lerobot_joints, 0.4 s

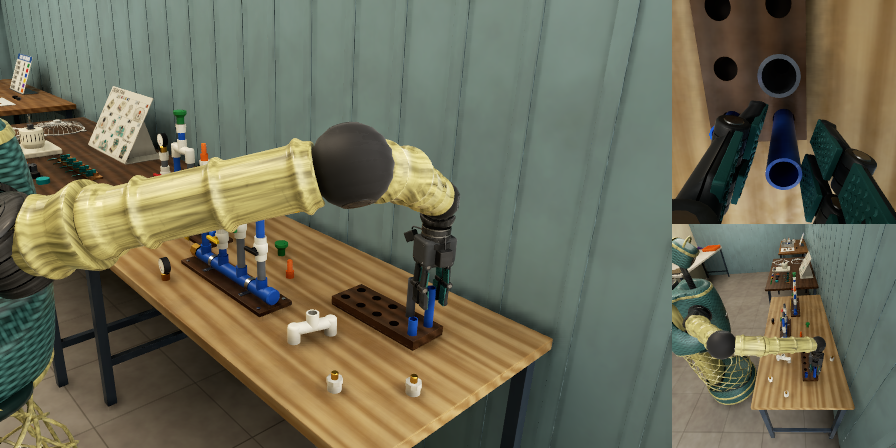R joints 122 55 35 84 -68 -66 -45, 792 -547 99, 0 0 -100, 87 -49 0, 38. Torso joints 538. Base. Camera -257 -1084 720, 74 57 -36, 62 -78 3
{"j1.pos": 122.5, "j2.pos": 54.9, "j3.pos": 35.3, "j4.pos": 84.2, "j5.pos": -67.6, "j6.pos": -66.2, "j7.pos": -45.1, "grip.pos": 34, "t1.pos": 537.8, "forward.pos": 0.0, "left.pos": 0.0, "turn_left.pos": 0.0}

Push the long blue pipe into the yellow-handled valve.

{"j1.pos": 122.5, "j2.pos": 54.9, "j3.pos": 35.4, "j4.pos": 84.3, "j5.pos": -67.6, "j6.pos": -66.2, "j7.pos": -45.6, "grip.pos": 0, "t1.pos": 537.8, "forward.pos": 0.1, "left.pos": 0.0, "turn_left.pos": 0.0}
